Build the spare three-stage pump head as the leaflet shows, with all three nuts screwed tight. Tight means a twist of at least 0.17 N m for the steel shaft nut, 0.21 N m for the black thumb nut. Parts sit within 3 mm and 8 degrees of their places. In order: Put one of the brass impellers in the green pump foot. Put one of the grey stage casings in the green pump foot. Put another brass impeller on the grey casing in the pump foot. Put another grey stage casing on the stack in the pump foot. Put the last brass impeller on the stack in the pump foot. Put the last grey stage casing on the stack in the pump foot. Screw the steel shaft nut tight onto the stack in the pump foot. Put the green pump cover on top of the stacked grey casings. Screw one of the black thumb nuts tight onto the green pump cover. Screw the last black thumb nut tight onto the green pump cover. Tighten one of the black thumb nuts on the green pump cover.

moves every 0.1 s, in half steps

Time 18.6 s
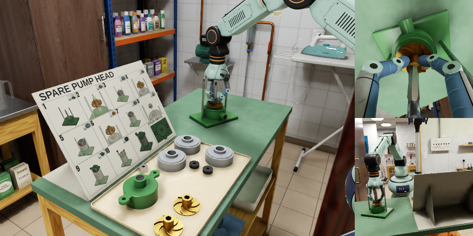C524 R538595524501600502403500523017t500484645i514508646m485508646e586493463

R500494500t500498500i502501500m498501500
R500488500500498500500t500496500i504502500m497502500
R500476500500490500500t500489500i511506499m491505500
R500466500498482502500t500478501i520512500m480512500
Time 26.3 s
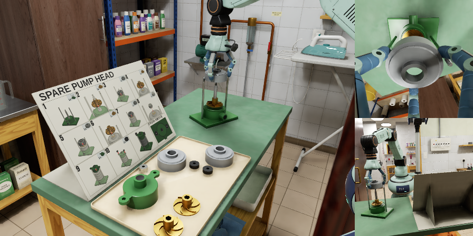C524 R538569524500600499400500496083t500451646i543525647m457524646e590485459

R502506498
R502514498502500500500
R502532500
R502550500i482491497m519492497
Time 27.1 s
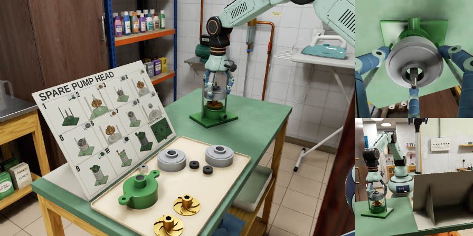C524 R538587524500600500400500496083t500451646i544525647m457525646e588490461

R500552500
R500544500
R500530500
R500524498
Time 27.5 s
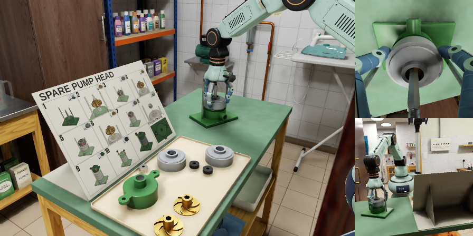C524 R538598524500600500400500496083t500451646i544525647m457525646e586495463

R500518500
R500514500
R500508500
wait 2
R500504498t500506499i490496499m510496499
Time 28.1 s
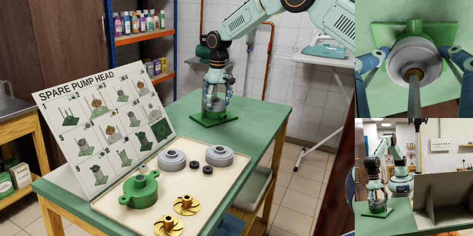C524 R538600524500600501400500496083t500451646i543525647m457525646e585496464

R500496498t500500501i500500501m500500501
R500470498t500498500i502501500m498501500
R500434500t500496500i504502500m497502500
R500400500t500490499i508504499m493504499
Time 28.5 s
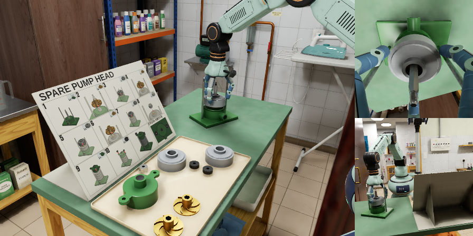C524 R538590524500600500400500496089t500448646i546527647m454526647e587492462

R500384498t500491500m493504500
R497382490t500494500i504502500m495503500
R492392473m498501500
R483414439502498502500
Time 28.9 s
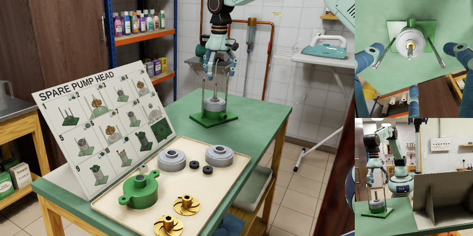C524 R537565519499600501400499496103t500441646i552529647m449530647e591482456

R477440407506494506500
R474468388513492513500
R473486380519490521500
R475498376518488527500
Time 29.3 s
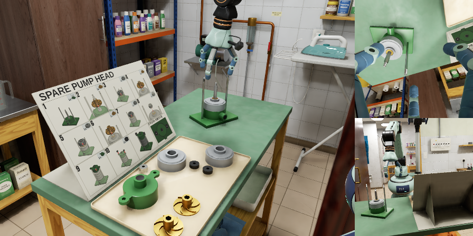C524 R531559498489599511401490490103t500441646i552529647m449530646e598466437

R475508376518486529500
R473516380514486529500
R473520380511484525500
R473524380505484516500
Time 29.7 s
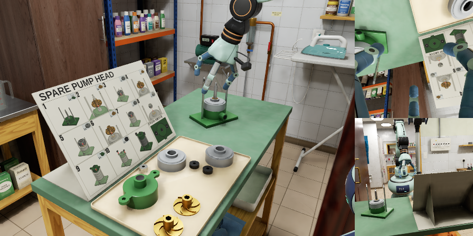C524 R525562471468592520407472477103t500440646i552529647m449530646e608457422

R471528382498484508500
R471534384494482504500
R471536384494482502500
R470536386492484496500
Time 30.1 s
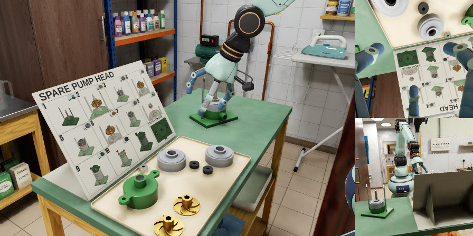C524 R517569442462591513412468465103t500441646i552529647m449530646e606456417

R470540386491484487500
R468544390489484479500
R468548390490484469500
R466550390492486465500
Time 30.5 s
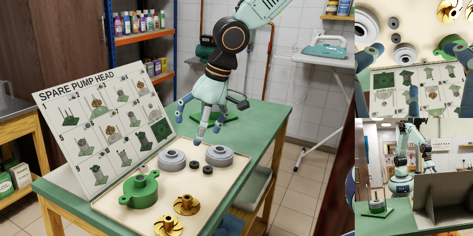C524 R511579417478597504412481457103t500441646i552529647m449530646e594461414

R466554390492488463500
R470560392494488468500
R474562402497490476500
R482558429499494486500
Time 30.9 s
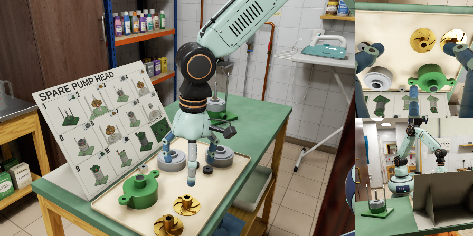C524 R505592395499600500413500450103t500441646i552529647m449530646e575475405

R488550457
R495528482498498500500
hold
hold
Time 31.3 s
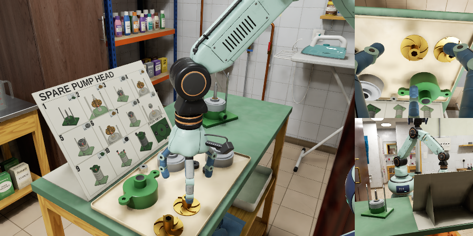C524 R504597391501600500414500449103t500441646i552529647m449530646e570480402

hold
R500512500t500507500i495497500m506497500
R500526500t500513500i490494500m511494500
R498530500t500512500i490494500m511494500
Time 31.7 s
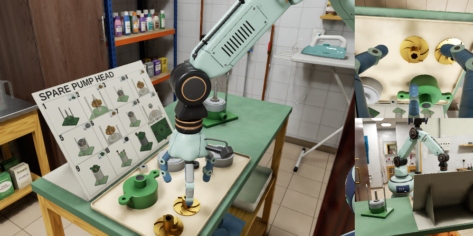C524 R504600391500600500414500449092t500447646i548527647m453527646e569481402

R498526500502498502500i490494500m511494500
R500524500t500503500i489494500m510494500
R500524500500498500500t500510500i489494500m510494500
R500522500t500511500i489494500m510494500
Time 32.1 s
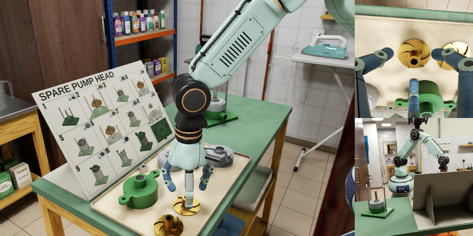C524 R504606391500600500415500448063t500458647i534519647m467519647e566484402

R500518500t500512500i489494500m510494500
R500516500t500512500i490495500m509495500
R500514500t500510500i495497500m504498500
R500510500t500505500i497498500m503498500
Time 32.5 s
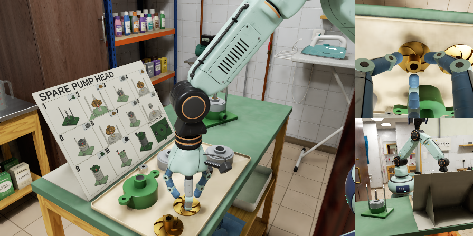C524 R504609391500600500415500448041t500471647i524514647m476514647e565486402

R500506500i497498499m503498499
Rt500505498i490495496m509494497
Rt500503499i496498499m503498499
R500500500t500507498i493496497m506496497
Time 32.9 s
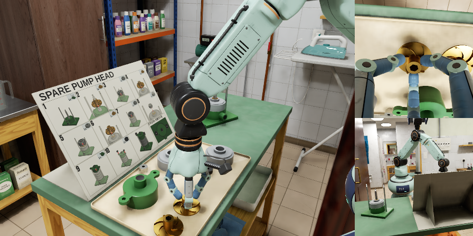C524 R504610391500600500415500448028t500476645i518510645m481511645e564486401

Rt500498501i505503502m496503502
Rt500502502i499499502m502499502
Rt500508501i494496502m506497502
Rt500511501i492495501m509495501
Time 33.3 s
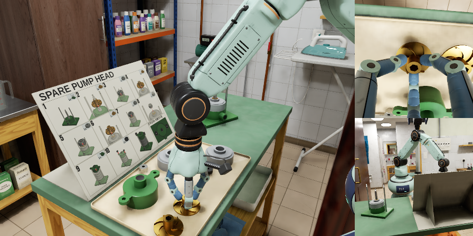C524 R504610391500600500415500448021t500481647i516509647m484509647e564486401

Rt500503499i497498499m503498499
Rt500503497i494497496m506497496
Rt500507495i489494493m510494493
Ri490494494
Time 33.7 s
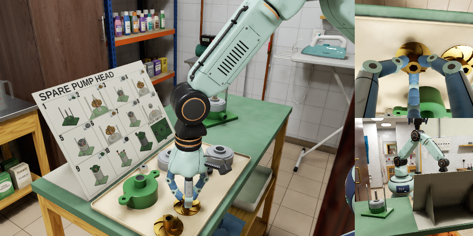C524 R504610391500600500415500448017t500483646i514508646m486508646e564486401

Ri491495495
Rm508495496
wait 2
R500496500
R500490500
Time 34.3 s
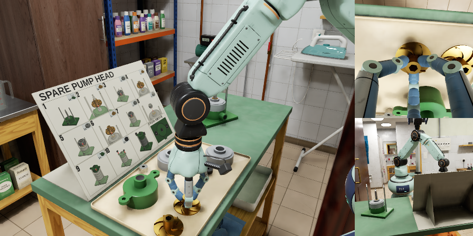C524 R504610391500600500415500448017t500483646i514507646m486508646e564486402

R500472502
R502452508
R508436533500502500500
R515428557500506500500
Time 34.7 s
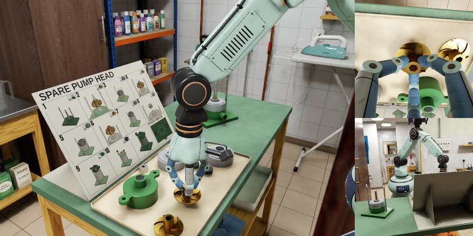C524 R505601394500600500414500448017t500483646i514507646m486508646e569481403

R520430573500510500500
R519438581500512500500
R521444585500512500500
R521448587500514498500
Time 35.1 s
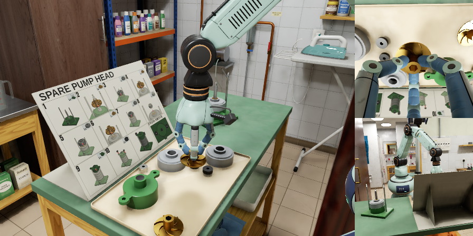C524 R509587411499600500410499456017t500483646i514507646m486508646e579472411

R523450589502516498500
R523454589502518498500
R523456589500518500500
R521456593500518500500
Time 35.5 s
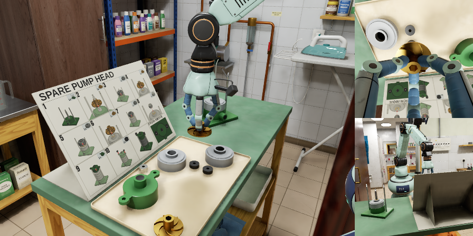C524 R514576431499600500405499468017t500483646i514507646m486508646e587467418

R523460593502520498500
R523462595502520498500
R523462595500520500500
R525464594500520500500i491496496m507494496
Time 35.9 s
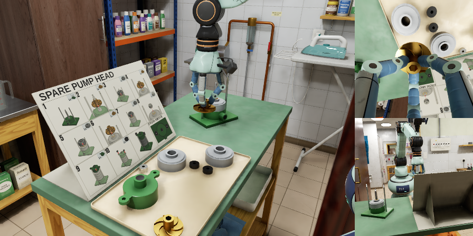C524 R520568452500600499402499482017t500483646i514507646m486508646e591465424

R525466596502522500500
R522470597502522498500
R523472595502520498500
R523474595502518500500
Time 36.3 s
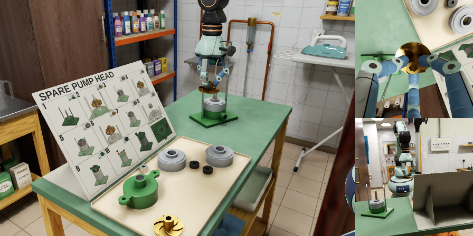C524 R525561473500600500400500499017t500483646i514508646m486508646e594466431

R525476596500518500500
R524480598500518500500
R524484602502518500500
R524490600502518500500
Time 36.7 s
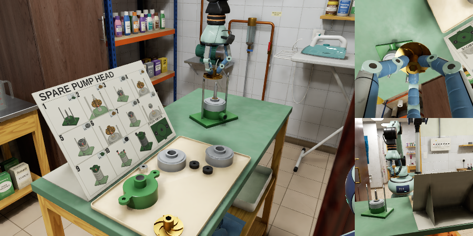C524 R530557492500600500401500511017t500483646i514508646m486508646e593470440

R524496600502516500500
R524506600502514500500
R523526591500512500500
R521542579500510500500
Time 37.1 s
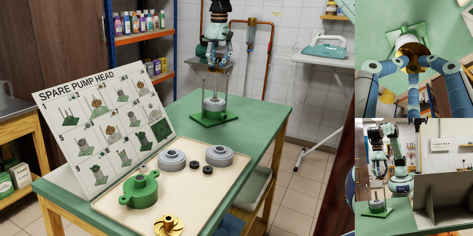C524 R535557514499600500403499522017t500483646i514508646m486508646e592479452

R513552553502506500500
R505550522502504500500
R502532506
hold
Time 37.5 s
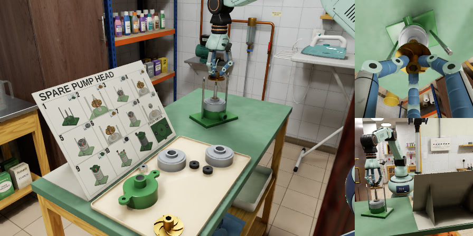C524 R538568524500600500404500527017t500483646i514508646m486508646e590485458

hold
R500498498
R500500498
R500504498500498500500
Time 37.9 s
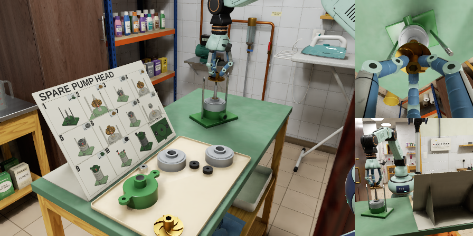C524 R538568524500600500404500527017t500483646i514508646m486508646e590484458

R500510500500496498500i492495496
R498514500498494498500
R498516498498494500500
R500518498
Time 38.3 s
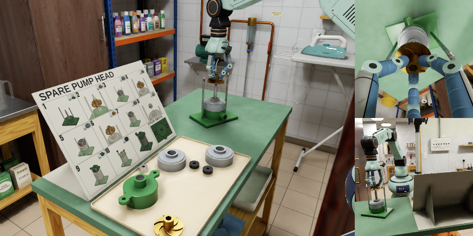C524 R538571524501600499403501523017t500483646i514507646m486508646e590486459

R502518500
R500518500
R500518500
R500520500
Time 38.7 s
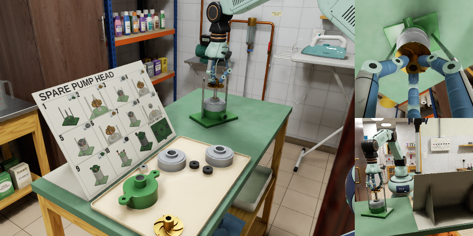C524 R538576524500600499403501523017t500483646i514507646m486508646e589487460

R500524500
R500532498
R500538498
R500538498
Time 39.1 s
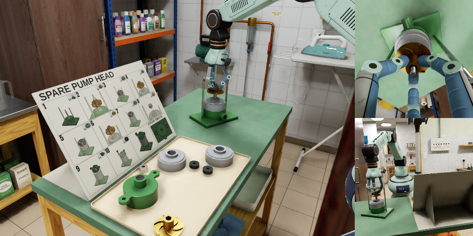C524 R538583524500600499403501523017t500483646i514508646m485508646e588489461

R500536498
R500526498
R500516498
hold
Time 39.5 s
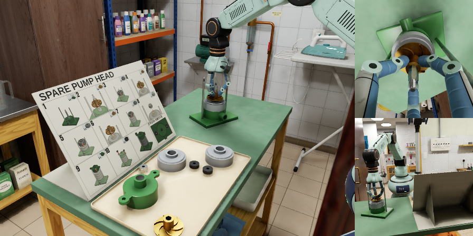C524 R538588524500600499403500523017t500483646i514508646m485507646e587491462

hold
Rt500505498i495496497m506496497
R500500500t500502499i498499499m502499499
R500494500t500499500i501501500m499500500
R500488500500498500500t500497500i503502500m497501500
R500476500500490500500t500495500i504502500m496502500
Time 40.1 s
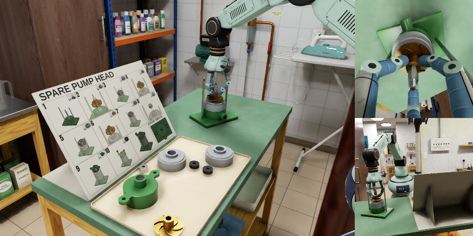C524 R538588524500600499403501523020t500482646i514508646m484508646e587491462

R500466500500480500500t500482500i516509500m485510500
R500456500502468500500t500472501i525514501m476515501
R500444500502460500500t500464501i533519501m469519501
R500438498500474500500t500472500i527516500m474516500
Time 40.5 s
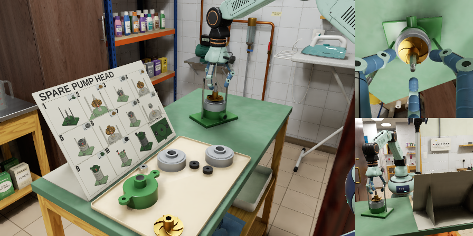C524 R538578524500600500400500500072t500454647i537521647m462521647e589487459

R500432492500490500500
R498430464504496502500i508505499
R496430432508496508500t500498500
R496452404519496519500
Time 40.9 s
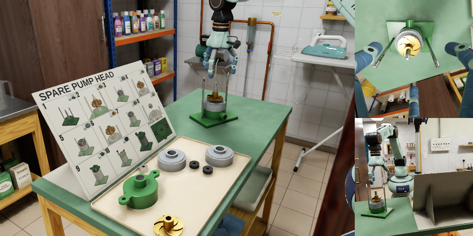C524 R537563516497600503400497494109t500437646i554531647m446531647e593476451

R497476386530494532500
R497500378532490536500
R497516378526490534500
R497528384515488523500
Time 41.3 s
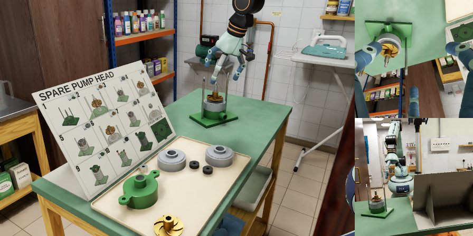C524 R535561490472593525404475485110t500437647i554532646m446532647e608458427

R495536385503486512500
R492546387496486502500
R492552393490488493500
R492562397481488479500
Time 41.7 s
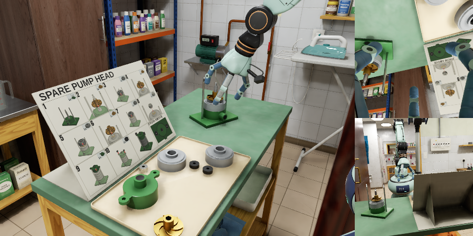C524 R534569469466591523407471476110t500437647i554532646m446532647e610455420

R489570405474488462500
R487580419474490456500
R490588431478492459500
R495586452486494471500
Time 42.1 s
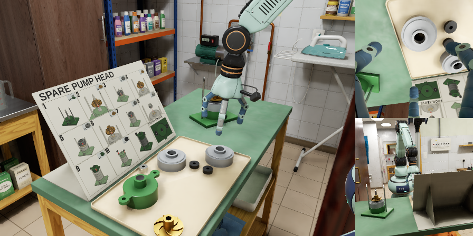C524 R532586449490599505404492472110t500437647i554532646m446532647e593464424

R497570476493496486500
R501540490
hold
hold
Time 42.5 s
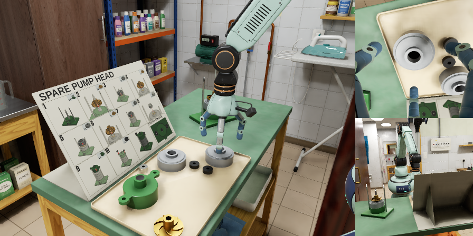C524 R532598443500600501405501470110t500437647i554532646m446532647e585469425

hold
R498526502t500505500i496498500m504498500
R498548502t500508501i492495501m507496501
R498550500498500500500t500504500i497498500m503498500
